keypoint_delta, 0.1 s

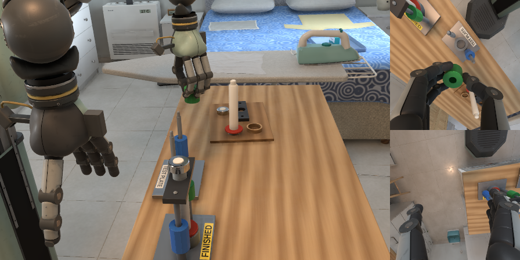R -182 334 449, 0 100 0, 19 0 98, 126, tips 0 -75 145, 23 74 147, 0 74 147, -23 74 147. L -33 373 916, 2 100 -7, -59 7 81, 29, tips 0 21 144, 23 -13 144, 0 -26 147, -23 -16 145. Base. Camera 1494, -3 47 88, 100 6 0

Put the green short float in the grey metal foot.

R500500500i500500500m500500500r500500500 L468506460513499486486500505t500489496i500500500m500518495r500502499 B500500500
